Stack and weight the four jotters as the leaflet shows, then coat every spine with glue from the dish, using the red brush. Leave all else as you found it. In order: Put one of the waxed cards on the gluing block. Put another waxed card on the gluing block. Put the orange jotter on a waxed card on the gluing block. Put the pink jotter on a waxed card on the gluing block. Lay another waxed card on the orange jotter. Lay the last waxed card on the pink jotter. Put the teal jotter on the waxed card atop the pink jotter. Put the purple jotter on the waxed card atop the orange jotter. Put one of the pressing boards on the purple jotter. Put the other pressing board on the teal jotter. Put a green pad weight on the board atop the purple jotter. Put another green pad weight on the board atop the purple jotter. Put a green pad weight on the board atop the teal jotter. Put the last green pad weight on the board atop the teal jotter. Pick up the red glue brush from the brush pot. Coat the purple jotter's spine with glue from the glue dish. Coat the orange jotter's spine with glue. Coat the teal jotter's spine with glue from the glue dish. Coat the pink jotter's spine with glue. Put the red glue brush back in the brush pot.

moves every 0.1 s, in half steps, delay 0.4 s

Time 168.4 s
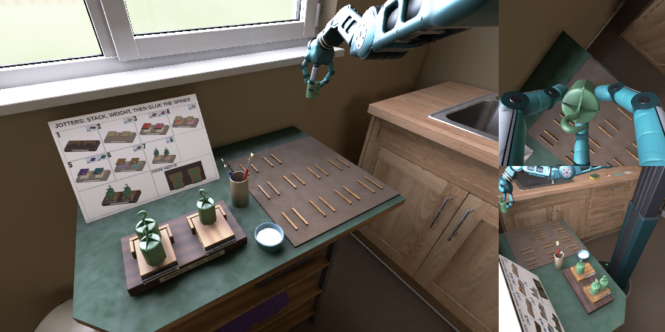C536 R554572482499597526562521424039t500471652i523513651m476514651e562518388

R489500488500496500500i484487491m519484489
R478508474500492500500i484487491m519484489
R460518451500484500500i484486491m519484489
R445524431500480500500i484486491m519484489
R436526415500478500500i484486491m519484489
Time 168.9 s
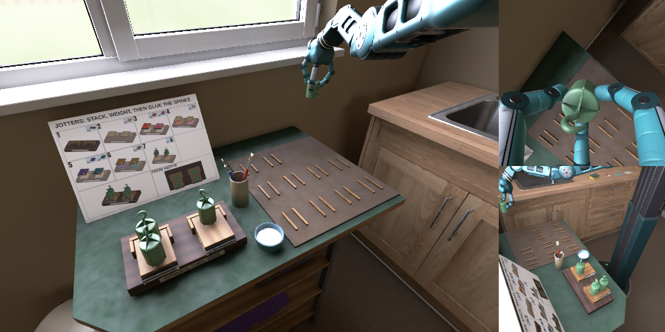C536 R554572482499597526562521424039t500471652i523513651m476514651e562518388

R439522408500478500500i484486491m519484489
R442518402500480500500t500519491i484486491m519484489
R447518398498482500500i484486491m519484489
R451514398498484500500i484486491m519484489
